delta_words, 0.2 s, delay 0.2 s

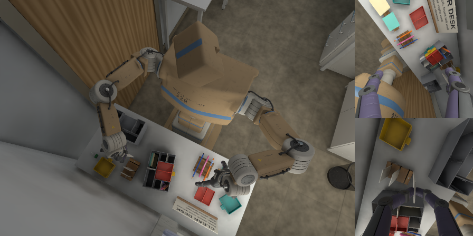R -282 1125 154, 1 100 2, 10 -2 99, 0, tips 0 -5 144, 0 7 145. L 145 932 46, -20 96 21, -79 -3 -61, 126, tips 0 75 146, 0 -74 147. Base. Camera 1316, 0 95 30, 100 0 0

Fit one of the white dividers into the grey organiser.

R left 28 up 36 away 73 tipnear 1 ccw 34 open 1t500534473i500452457 L left 1
